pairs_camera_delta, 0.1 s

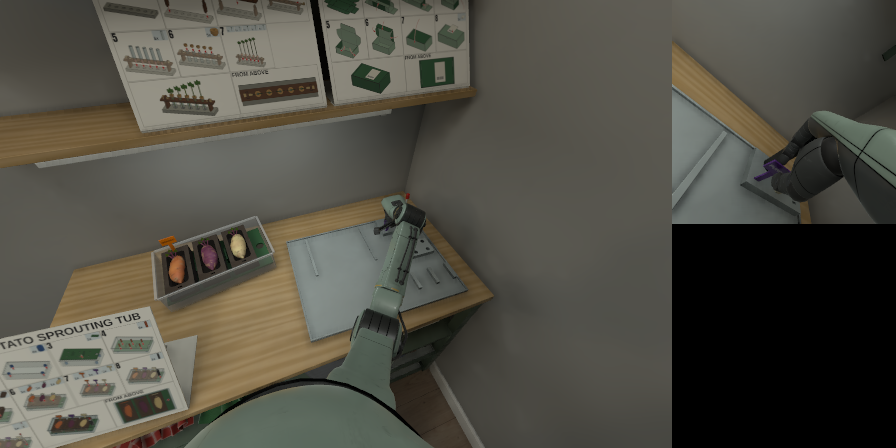R 211 -15 1002, 17 45 88, -18 -86 48, 5, tips 19 39 149, 21 75 151, 8 52 90, -13 48 79. Base. Camera 798, 0 -70 -71

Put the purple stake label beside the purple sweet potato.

position x=+0 y=+0 z=+0 grip=-1 thumb thumb_x=+0 thumb_y=+1 thumb_z=+0 index index_x=+0 index_y=-2 index_z=+0 middle middle_x=+0 middle_y=+0 middle_z=+0 ring ring_x=+0 ring_y=+0 ring_z=+0
